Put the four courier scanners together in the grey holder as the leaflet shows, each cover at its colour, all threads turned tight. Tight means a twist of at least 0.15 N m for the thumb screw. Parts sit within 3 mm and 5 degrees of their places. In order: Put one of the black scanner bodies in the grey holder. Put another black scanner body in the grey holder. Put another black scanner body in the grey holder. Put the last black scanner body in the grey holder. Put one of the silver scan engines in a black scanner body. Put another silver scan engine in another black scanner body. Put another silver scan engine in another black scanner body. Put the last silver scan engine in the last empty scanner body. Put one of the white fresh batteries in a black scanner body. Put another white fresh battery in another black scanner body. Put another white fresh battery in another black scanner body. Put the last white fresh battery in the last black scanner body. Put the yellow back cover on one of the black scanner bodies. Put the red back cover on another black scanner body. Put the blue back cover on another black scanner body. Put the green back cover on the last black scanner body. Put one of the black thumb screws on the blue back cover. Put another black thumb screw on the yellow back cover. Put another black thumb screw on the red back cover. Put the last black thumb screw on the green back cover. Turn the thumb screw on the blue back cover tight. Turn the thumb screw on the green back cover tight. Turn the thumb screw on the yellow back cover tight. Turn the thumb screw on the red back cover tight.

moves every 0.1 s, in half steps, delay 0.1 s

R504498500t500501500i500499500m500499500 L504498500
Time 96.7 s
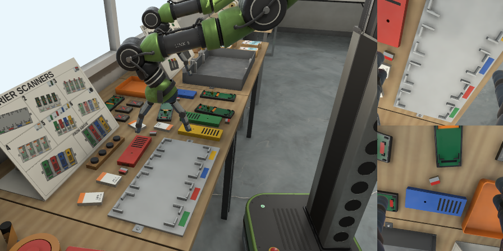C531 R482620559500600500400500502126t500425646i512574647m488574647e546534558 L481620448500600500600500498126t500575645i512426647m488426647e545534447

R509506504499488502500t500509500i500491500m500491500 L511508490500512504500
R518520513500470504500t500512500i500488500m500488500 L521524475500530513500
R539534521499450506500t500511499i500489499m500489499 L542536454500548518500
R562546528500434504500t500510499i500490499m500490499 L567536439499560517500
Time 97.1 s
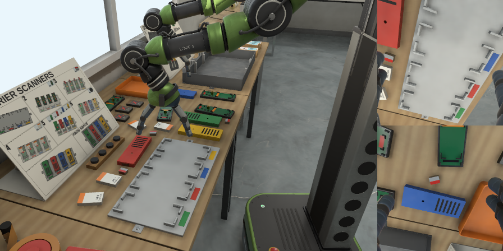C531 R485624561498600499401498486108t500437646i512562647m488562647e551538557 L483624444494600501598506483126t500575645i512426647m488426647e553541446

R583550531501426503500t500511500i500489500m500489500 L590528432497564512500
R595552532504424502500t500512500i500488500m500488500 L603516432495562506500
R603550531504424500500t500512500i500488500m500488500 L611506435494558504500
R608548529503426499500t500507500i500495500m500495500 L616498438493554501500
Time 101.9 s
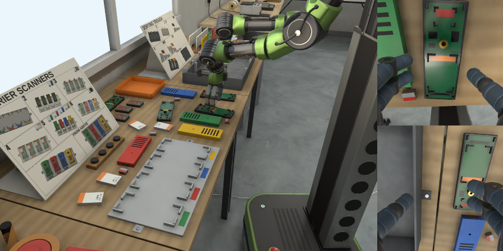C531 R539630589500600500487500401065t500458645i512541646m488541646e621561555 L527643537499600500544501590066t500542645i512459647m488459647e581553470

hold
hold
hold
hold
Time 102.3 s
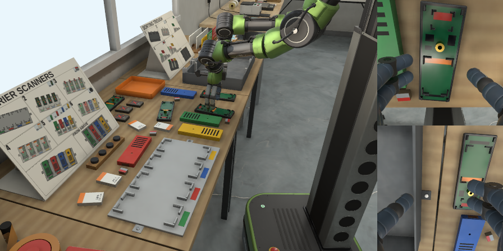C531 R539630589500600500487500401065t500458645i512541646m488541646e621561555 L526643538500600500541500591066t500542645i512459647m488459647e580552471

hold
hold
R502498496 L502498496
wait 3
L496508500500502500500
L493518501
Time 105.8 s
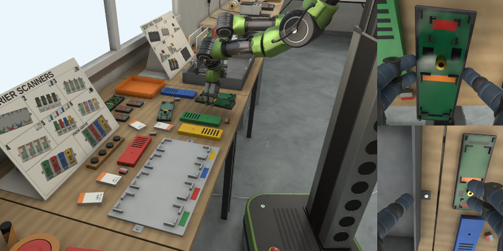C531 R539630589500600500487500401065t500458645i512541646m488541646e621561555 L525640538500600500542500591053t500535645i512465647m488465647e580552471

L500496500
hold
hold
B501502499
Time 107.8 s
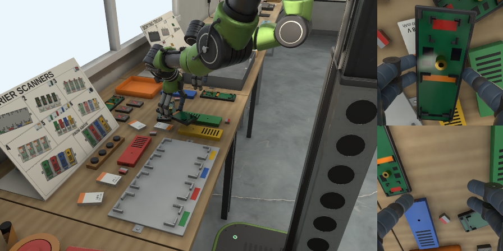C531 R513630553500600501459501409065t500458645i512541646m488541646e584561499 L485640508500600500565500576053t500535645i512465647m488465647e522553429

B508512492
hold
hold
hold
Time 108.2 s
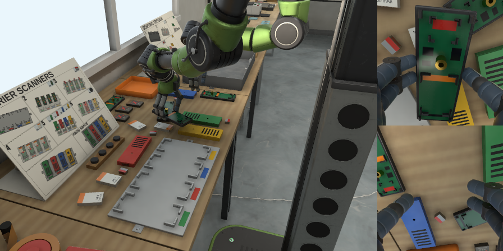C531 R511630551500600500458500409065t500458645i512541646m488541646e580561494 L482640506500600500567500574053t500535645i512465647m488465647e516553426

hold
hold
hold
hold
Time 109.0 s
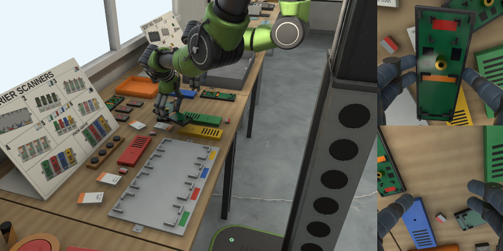C531 R512630551500600500458500409065t500458645i512541646m488541646e579561495 L483639507500600500567500574053t500535645i512465647m488465647e516552427

R552528549500490500500 L497500394500486500500
R564536561500488500500 L496498369500482500500
R573544570502486501500 L495498353500480500500
R575546571502486501500 L494498351500480500500
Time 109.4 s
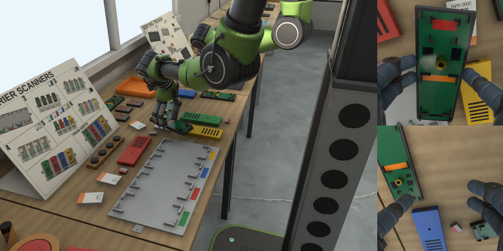C531 R523637563500600499464499407065t500458645i512541646m488541646e580560492 L481639484500600500558500581053t500535645i512465647m488465647e526559407

R567542563502488501500 L494500351499480502500
R555532553503490499500 L496500352497480501500
R536518535 L495500353497480501500
R521506521503496499500 L495502353498480499500
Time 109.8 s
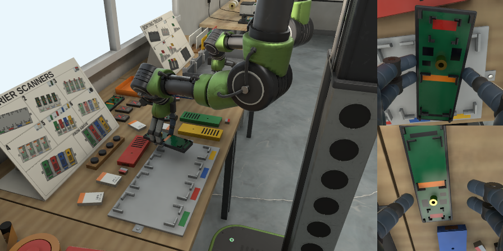C531 R533643573500600499471499404065t500458645i512541646m488541646e578560491 L480639458500600500548499588053t500535645i512465647m488465647e539561393

R509500509 L494510351499480502500
L495520353499480502500
L496530369497482501500
L497532394497486501500
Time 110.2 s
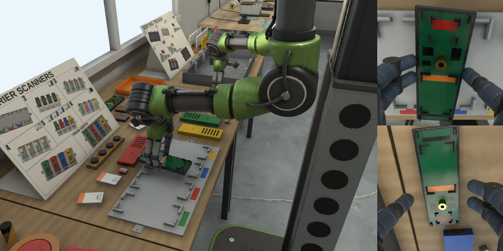C531 R534643574500600500471500404065t500458645i512541646m488541646e578561491 L479642432500600501536499593053t500535645i512465647m488465647e551560390

L498524430497490501500
L497512459
hold
hold
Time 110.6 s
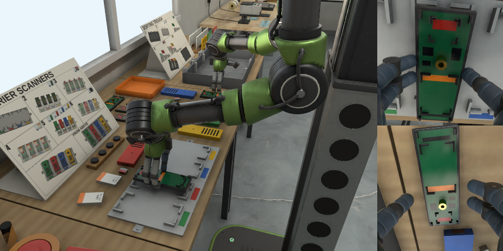C531 R534643574500600500471500404065t500458645i512541646m488541646e578561491 L478645422500600501532500595053t500535645i512465647m488465647e552560391

L501500498
hold
hold
R501514498 L500504500499500497500
R499530497 L499508502497500496500
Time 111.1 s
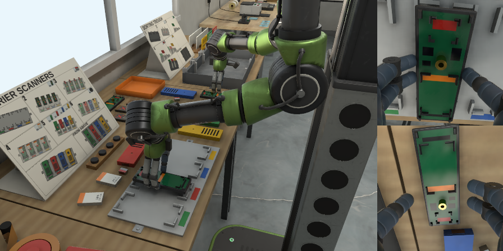C531 R534644574500600500471500404065t500458645i512541646m488541646e578561491 L478646422500600500532500595053t500535645i512465647m488465647e552560391

R499542497 L499514502497500496500
R501544498499500502500 L500518500
R501534498 L501520498
R500518500 L501516498
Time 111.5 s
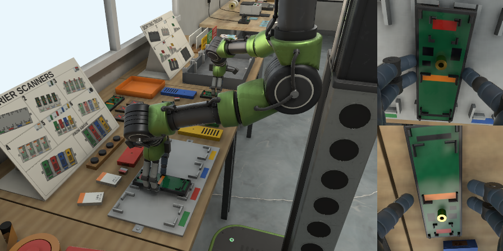C531 R534652573500600500471499404065t500458645i512541646m488541646e576561493 L478649422502600499532501595053t500535645i512465646m488465647e550560392

R502506501 L503510499
hold
Rt500499500
hold
hold
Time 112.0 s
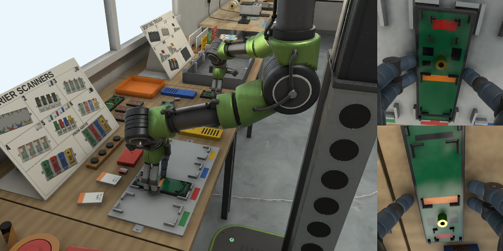C531 R534652574499600500471500404066t500458645i512541646m488541646e576561494 L478650422502600499532501595053t500535645i512465646m488465647e549560392

R501500498t500505500i500495500m500495500 Lt500495500i500503500m500503500
Lt500501500i500501500m500501500
Rt500505500m500495500 Lt500502500i500499500m500499500
Rt500501500i500499500m500499500 Lt500503500i500497500m500497500
Rt500505500i500497500m500497500 L500502500t500503500i500496500m500496500
Rt500508499i500494500m500494500 Lt500506500i500494500m500495500
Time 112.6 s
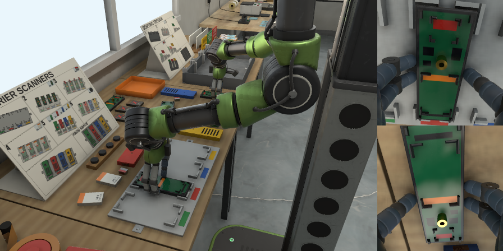C531 R534652574499600500471500404058t500462645i512537646m488536646e576561494 L478650422502600499532501595057t500538645i512463647m488463647e549560392

Rt500510498i500493499m500493499 Lt500507500i500493500
Lt500506500i500494500
Rt500509499i500492499m500492499 Lt500504500i500495500
hold
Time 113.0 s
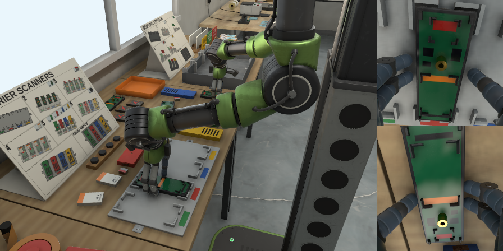C531 R534652574499600500471499404054t500465645i512536646m488535646e576561494 L478650422502600499532501595068t500544645i512458646m488459647e549560392

L503500499
R503496499 L503498499m500498500
R503488499 L503490499t500499500i500501500m500501500
R502476501 L501476498t500494500i500505500m500504500
R493460486 L502454487500498500500t500490500i500508500m500507500
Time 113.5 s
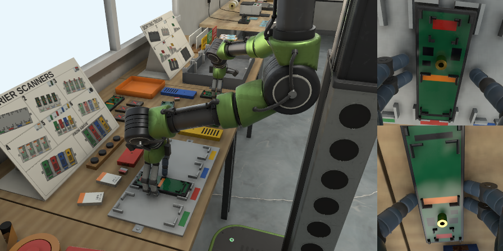C531 R534652573499600500471499404054t500464645i512535646m488535646e576561493 L478650422502600499532501595072t500545645i512455646m488458647e549560392

R484444459501504498500 L499432469500494500500t500499500i500502500m500499500
R473440423 L501422443500488500500t500503500
R463448392501504498500 L499422418501482503500
R457466373 L501436401501478503500
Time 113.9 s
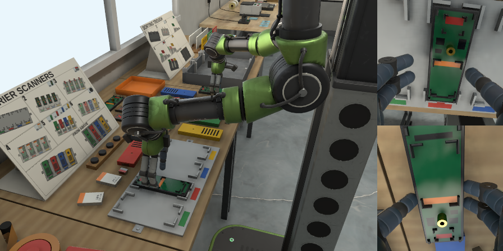C531 R531643567500600500470500405054t500464645i512535646m488535646e580560489 L478639418502600499529501596064t500541645i512459646m488460647e554559392

R454482365 L499454395501476503500
R453494362496500500500 L500474402500478500500m500499500
R453500362 L498488415500482500500
R455502363 L497496437497488501500
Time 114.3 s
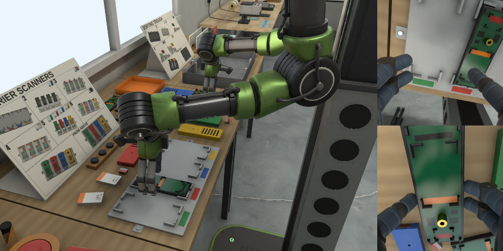C531 R522639544501600501469501405054t500464645i512535646m488535646e590559490 L477630400500600501515499599067t500543645i512459646m488459647e558559398

R455500363 L499500460497492501500
R455500363 L501500480
R455500361
R454500360495500502500
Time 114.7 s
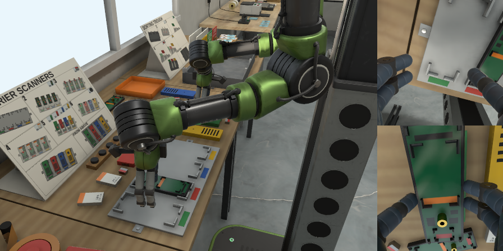C531 R513639516501600500469501405054t500464645i512535646m488535646e589560499 L477630391500600500509500600067t500543645i512459646m488458647e556559400

R455500359
R454500360
R454500360
R454500360
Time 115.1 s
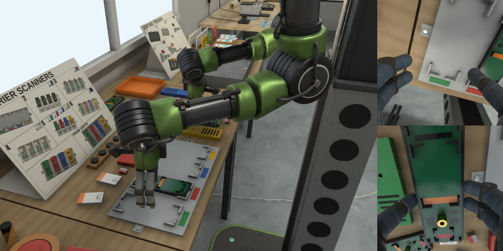C531 R505639494500600499469499405054t500464645i512535646m488535646e580561501 L477630391500600500509500600067t500543645i512459646m488458647e556559400

R455498359497500501500
R455504359
R456512359
R460522370
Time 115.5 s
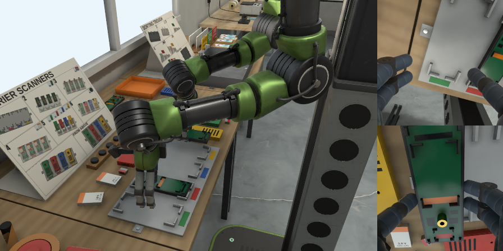C531 R497639469499600499469499405054t500464645i512535646m488535646e564561494 L477630391500600500509500600067t500543645i512459646m488458647e556559400

R466528386
R474526415500500500500
R483518443500502500500
R492508470501502498500
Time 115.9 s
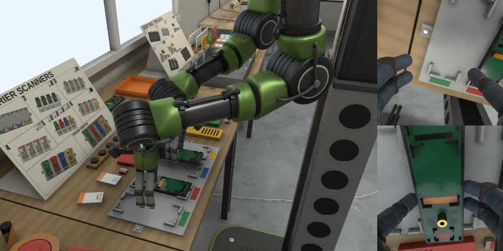C531 R489645446499600500469499405054t500464645i512535646m488535646e546555478 L477630391500600500509500600067t500543645i512459646m488458647e556559400

R497502488
R501498498500500500500
hold
R502498501
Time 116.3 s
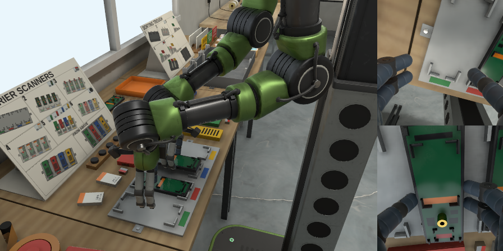C531 R488646443500600500468500405054t500464645i512535646m488535646e544554476 L477630391500600500509500600067t500543645i512459646m488458647e556559400

hold
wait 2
R503498504 L504498502
hold
hold
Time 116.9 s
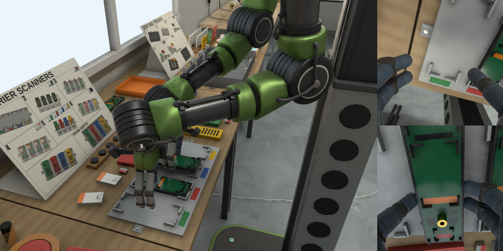C531 R488646443500600500468500405054t500464645i512535646m488535646e544554476 L477630391500600500509500600067t500543645i512459646m488458647e556559400

L503498504
hold
hold
R501504503
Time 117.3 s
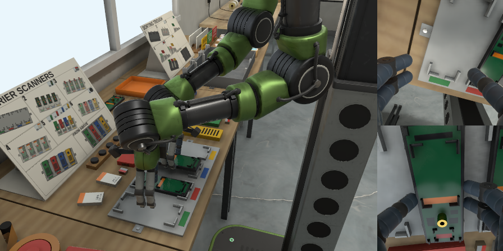C531 R488646444500600500468500405054t500464645i512535646m488535646e544554476 L477630391500600500509500600067t500543645i512459646m488458647e556559400

R501508503499500502500
R501514503
R501516503
R501516503
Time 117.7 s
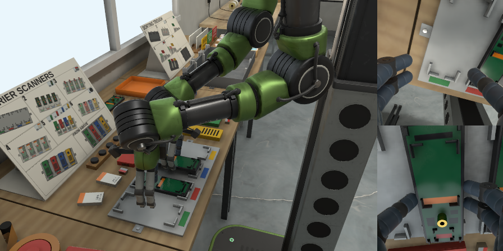C531 R488648444499600500468499405054t500464645i512535646m488535646e543554476 L477630391500600500509500600067t500543645i512459646m488458647e556559400

R502514501
R502510501
hold
hold
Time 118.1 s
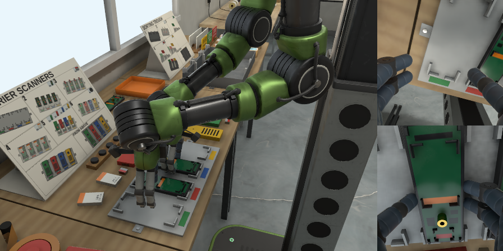C531 R488650444499600500468500405054t500464645i512535646m488535646e542553475 L477630391500600500509500600067t500543645i512459646m488458647e556559400

hold
R502500501t500504500i500497500m500496500
Rt500499500i500499500m500499500
Rt500498500i500501500m500501500
Rt500497500i500503500m500503500
Rt500497500i500504500m500504500
Rt500495500i500506500m500506500
Rt500494500i500506500m500506500
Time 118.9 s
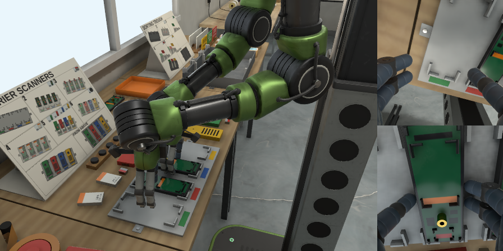C531 R488650444499600500468499405060t500461645i512538646m488538647e542553475 L477630391500600500509500600067t500543645i512459646m488458647e556559400

R504494502t500494500i500506500m500506500
R504478502
R502462501t500499500i500501500m500501500
R502446501t500501500i500499500m500498500
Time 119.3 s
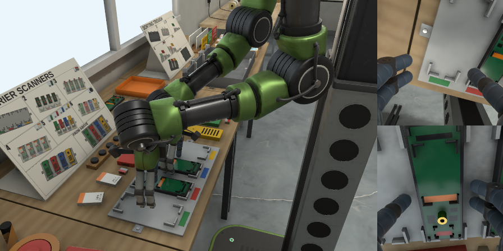C531 R488647444499600500468499405072t500455645i512544646m488544647e544554476 L477630391500600500509500600067t500543645i512459646m488458647e556559400

R502442501t500502500i500498500
R504456502
hold
hold
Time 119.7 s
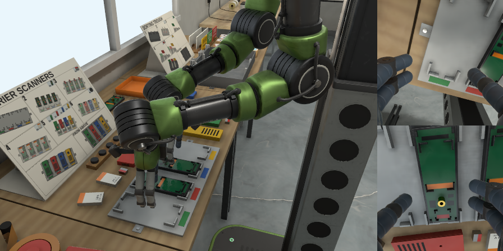C531 R488639444499600500468499405069t500456645i512543646m488542647e547555479 L477630391500600500509500600067t500543645i512459646m488458647e556559400

hold
B501500500
B506495500
B517487500
B529478500
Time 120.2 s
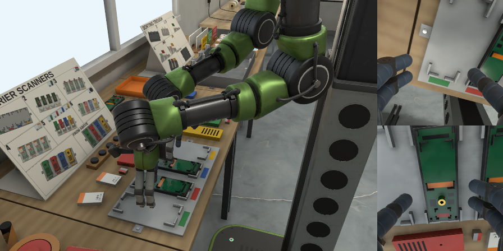C531 R488639445499600500468500405069t500457645i512542646m488542647e546555480 L476630391500600500509500600067t500543645i512459646m488458647e556559401

B538471500
B543466499
B545464499
B544466500
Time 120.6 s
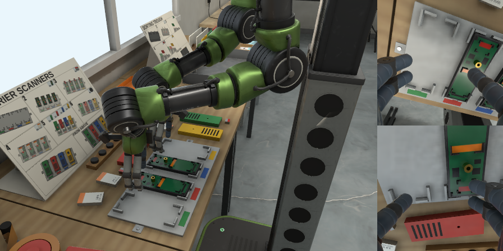C531 R477639461499600500468499405069t500457645i512542646m488542647e536555496 L466629408500600500509500600067t500543645i512459646m488458647e545559417

B538470500
B529477500
B518486500
B507495500
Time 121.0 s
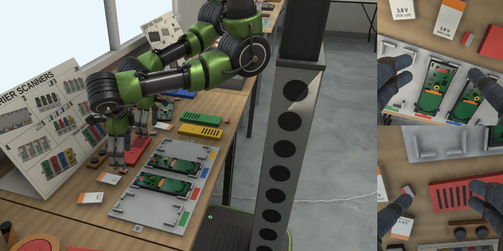C531 R464639481499600499468499405069t500457645i512542646m488542647e523555515 L453630428500600499509501600067t500543645i512459646m488458647e532559437

hold
L503500493
hold
hold
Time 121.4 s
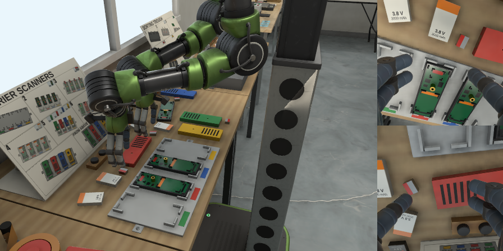C531 R464639480499600500468500405069t500457645i512542646m488542647e523555515 L453629427500600500509500600067t500543645i512459646m488458647e532559437

hold
hold
hold
hold
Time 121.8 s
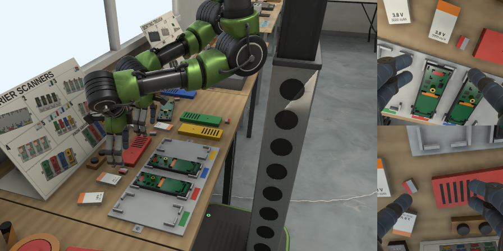C531 R463639481499600500468499405069t500457645i512542646m488542647e523555515 L452630428500600500509500600067t500543645i512459646m488458647e532559437

R501498503500498500500
R489498523500486500500
R472500549500472500500
R453500580500456500500
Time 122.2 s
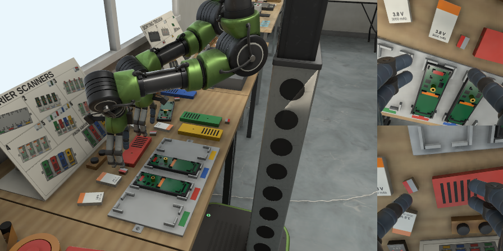C531 R462639483499600500473499404069t500457645i512542646m488542647e523556517 L453630427500600500509500600067t500543645i512459646m488458647e532559437

R441500600500444500500
R434498615502436501500
R432498618501432503500
R432498618501430503500
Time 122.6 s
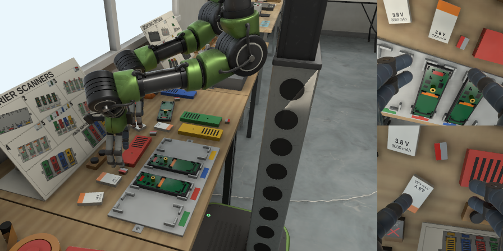C531 R453639498500600499502499400069t500457645i512542646m488542647e525557522 L452630428500600500509500600067t500543645i512459646m488458647e532559437

R431498616501432503500
R431498616503432504500
R429498617503432504500
R429498617503432504500
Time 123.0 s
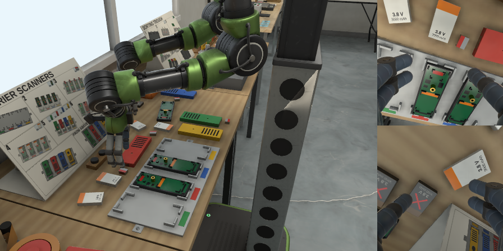C531 R440639519501600499544499410069t500457645i512542646m488542647e527558529 L453630428500600500509500600067t500543645i512459646m488458647e532559437

R429498617501432503500
R431504618501432503500
R431510616501434503500
R440518602501440503500
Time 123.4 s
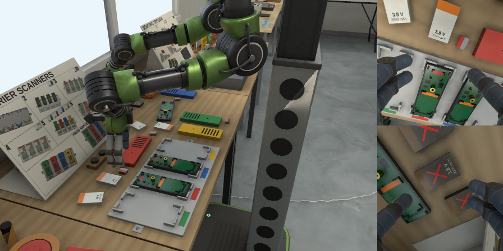C531 R426640543501600500581499441069t500457645i512542646m488542647e520557535 L453630428500600500509500600067t500543645i512459646m488458647e532559437

R449518584500452504500
R466514557500468504500
R480504533501482503500
hold
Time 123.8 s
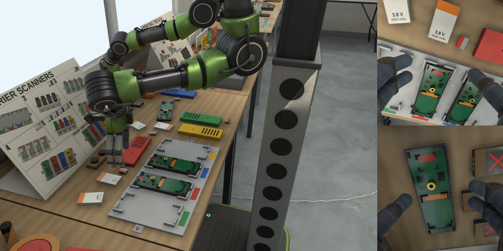C531 R418643557501600500593499464069t500457645i512542646m488542647e513554540 L453630428500600500509500600067t500543645i512459646m488458647e532559437

hold
R502498501
hold
hold
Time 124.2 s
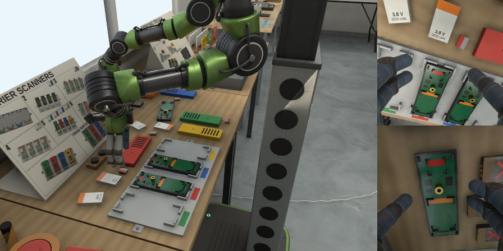C531 R417643558500600500595500468069t500457645i512542646m488542647e512554541 L453630428500600500509500600067t500543645i512459646m488458647e532559437

R500514500499498502500t500503500i500498500m500498500
R500530500t500506500i500495500m500495500
R500542500t500501500i500499500m500499500
R502544501
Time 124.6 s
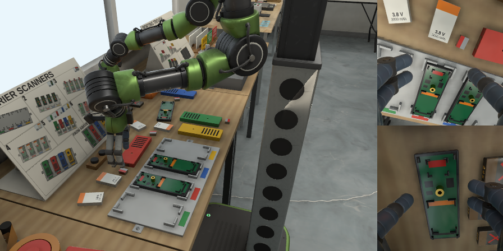C531 R416646558500600500595500468064t500459645i512541646m488540647e511553541 L453630428500600500509500600067t500543645i512459646m488458647e532559437

R502534501
R502520501
R502506501500500500500
hold
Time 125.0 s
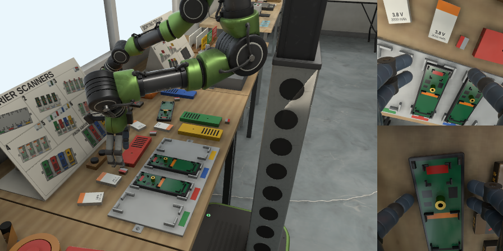C531 R416652559500600500595500469065t500459645i512541646m488541646e506551542 L453630428500600500509500600067t500543645i512459646m488458647e532559437

hold
hold
Rt500505500i500495500m500495500
hold
Rt500505500i500495500m500495500
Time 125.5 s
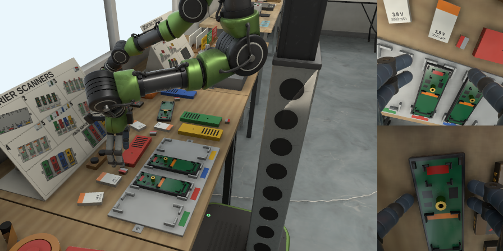C531 R416652559500600500595500468064t500459645i512541646m488540646e505551542 L453630428500600500509500600067t500543645i512459646m488458647e532559437

Rt500501500i500500501m500499500
Rt500504500i500497500m500497500
Rt500507499i500494500m500495500
Rt500509498i500492499m500493499
hold
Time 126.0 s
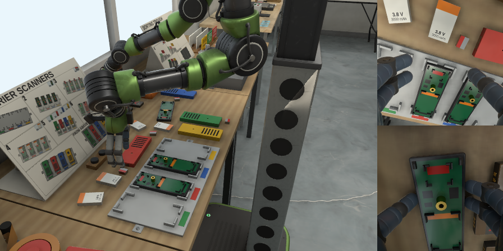C531 R416652559500600500595500468056t500465645i512537646m488537646e505551542 L453630428500600500509500600067t500543645i512459646m488458647e532559437

Rt500508499i500491499m500492499
R500498500
R500490500
R500476500
R506458492500512500500
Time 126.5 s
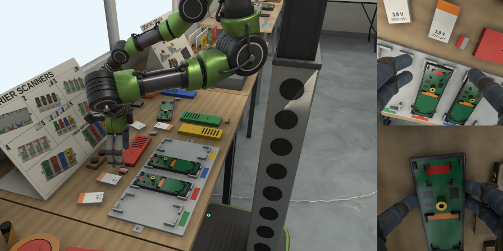C531 R416652559500600500595500468054t500465645i512536646m488536646e505551542 L453630428500600500509500600067t500543645i512459646m488458647e532559437

R511442477500532500500
R522438459498558499500
R533444445497580501500
R541462438496596500500
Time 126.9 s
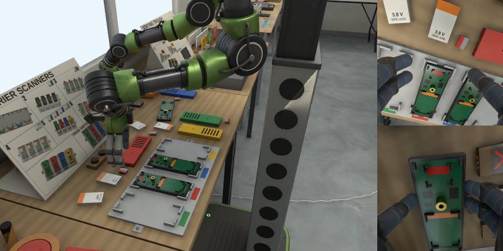C531 R418643555500600499588499453054t500465645i512536646m488536646e513554539 L453630428500600500509500600067t500543645i512459646m488458647e532559437

R545480433496602503500
R546490431496604503500
R546494431496604503500
R547496429494604504500
